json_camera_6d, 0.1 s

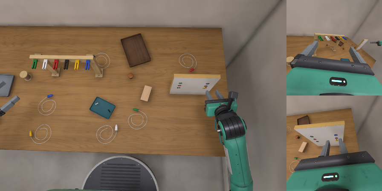R 297 -9 866, -4 -57 82, 100 -9 -2, 30. L -552 -17 827, 65 -69 32, 75 52 -41, 110. Base. Camera 1855, -3 -30 -95
{"right": {"position": [0.297, -0.009, 0.866], "rotation": [-0.082, -0.815, -0.573, 0.996, -0.089, -0.015], "gripper": 0.030}, "left": {"position": [-0.552, -0.017, 0.827], "rotation": [-0.112, -0.503, -0.857, 0.749, 0.524, -0.406], "gripper": 0.110}, "base": [0.000, 0.000, 0.000]}

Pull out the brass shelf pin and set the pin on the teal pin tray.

{"right": {"position": [0.301, -0.003, 0.910], "rotation": [-0.020, -0.848, -0.530, 0.999, -0.003, -0.032], "gripper": 0.026}, "left": {"position": [-0.552, -0.017, 0.827], "rotation": [-0.113, -0.502, -0.857, 0.749, 0.524, -0.405], "gripper": 0.110}, "base": [0.000, 0.000, 0.000]}
